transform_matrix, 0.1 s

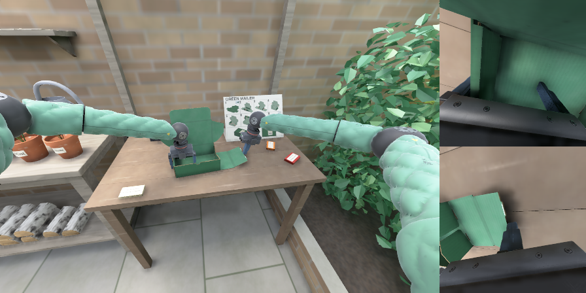R 848 -271 836, -2 25 -97, 10 -96 -25, 0. L 810 87 817, 2 4 -100, 10 -99 -4, 108. Base. Head -9 34. Camera 151 -15 1383, 81 -12 -57, -15 -99 0
right matrix: 0.995 0.101 -0.024 0.848 0.104 -0.964 0.246 -0.271 0.001 -0.247 -0.969 0.836; gripper: 0.000
left matrix: 0.995 0.098 0.016 0.810 0.097 -0.995 0.039 0.087 0.019 -0.038 -0.999 0.817; gripper: 0.108
base: 0.000 0.000 0.000
head: -0.149 0.599

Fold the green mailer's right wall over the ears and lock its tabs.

right matrix: 0.995 0.092 -0.048 0.846 0.104 -0.886 0.451 -0.255 -0.001 -0.454 -0.891 0.851
left matrix: 0.995 0.098 0.017 0.809 0.097 -0.994 0.049 0.086 0.022 -0.048 -0.999 0.808; gripper: 0.110
head: -0.148 0.600
